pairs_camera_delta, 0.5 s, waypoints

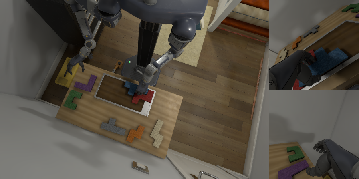R -436 -134 1028, -17 72 67, -87 21 -45, 68, tips 15 5 124, 21 88 126, 4 88 125, -12 88 122, -28 89 109. L 33 -8 1110, -12 14 98, 38 -91 18, 42, tips 15 -16 124, 20 -73 125, 3 -73 125, -13 -73 121, -28 -68 109. Base. Camera 1956, 1 -20 -98

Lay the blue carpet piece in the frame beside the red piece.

R: position x=+0 y=+0 z=+0 grip=+1 thumb thumb_x=+0 thumb_y=+0 thumb_z=+0 index index_x=+0 index_y=+0 index_z=+0 middle middle_x=+0 middle_y=+0 middle_z=+0 ring ring_x=+0 ring_y=+0 ring_z=+0 little little_x=+0 little_y=+1 little_z=+0 | L: position x=+1 y=+1 z=+9 rotation rx=+0.0 ry=+0.0 rz=-0.5 grip=-15 thumb thumb_x=+1 thumb_y=-41 thumb_z=-14 index index_x=+0 index_y=+23 index_z=-7 middle middle_x=+1 middle_y=+13 middle_z=-4 ring ring_x=+1 ring_y=+6 ring_z=-2 little little_x=+0 little_y=+0 little_z=+0 | base forward=+0 left=+0 turn_left=+0.0
